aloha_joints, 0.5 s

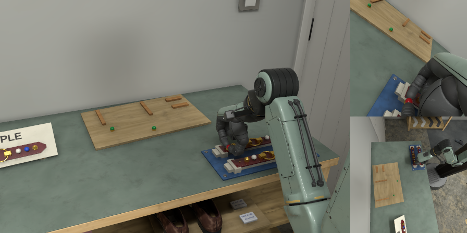R joints 25 -2 138 4 -99 -4, 464 -145 896, 1 0 -100, 94 -33 1, 0, tips 22 41 129, 24 68 130, 8 52 84, -13 49 75. Torso joints 598. Base. Camera -10 431 1393, 68 -56 -48, -64 -77 -1
[0.440, -0.035, 2.412, 0.064, -1.725, -0.070, 0.00, 0.022, 0.041, 0.129, 0.024, 0.068, 0.130, 0.008, 0.052, 0.084, -0.013, 0.049, 0.075, 0.598, 0.000, 0.000, 0.000]

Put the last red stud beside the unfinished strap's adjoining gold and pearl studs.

[0.533, -0.114, 2.445, 0.116, -1.694, -0.143, 0.00, 0.022, 0.043, 0.128, 0.025, 0.066, 0.130, 0.008, 0.052, 0.085, -0.013, 0.049, 0.075, 0.598, 0.000, 0.000, 0.000]
